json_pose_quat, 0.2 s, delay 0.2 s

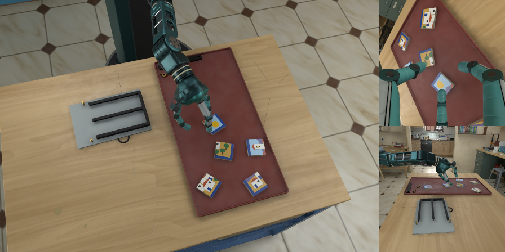R 577 -175 73, 57 -1 -82, -82 1 -57, 69, tips 0 -43 152, 37 22 152, -37 21 153. Base. Camera 907 -517 1028, -32 29 -90, 58 81 5
{"arm": {"position": [0.577, -0.175, 0.073], "rotation": [0.212, -0.669, 0.680, -0.214], "gripper": 0.069, "thumb": [0.000, -0.043, 0.152], "index": [0.037, 0.022, 0.152], "middle": [-0.037, 0.021, 0.153]}, "base": [0.000, 0.000, 0.000]}

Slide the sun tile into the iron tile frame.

{"arm": {"position": [0.584, -0.141, 0.060], "rotation": [0.210, -0.666, 0.683, -0.216], "gripper": 0.070, "thumb": [0.000, -0.043, 0.153], "index": [0.038, 0.022, 0.153], "middle": [-0.037, 0.022, 0.153]}}
